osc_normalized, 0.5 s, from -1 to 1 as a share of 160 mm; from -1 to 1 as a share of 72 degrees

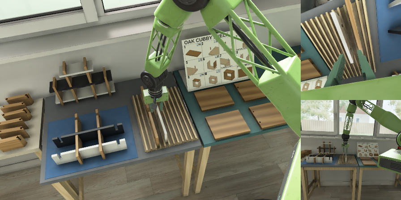R 778 -55 133, 1 0 -100, 73 68 1, 36. Base. Camera 340 558 1099, 39 -51 -76, -84 -54 -7

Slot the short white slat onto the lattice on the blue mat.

[-0.047, -0.050, -0.125, -0.002, 0.001, 0.037, 0.31, 0.000, 0.000, 0.000]
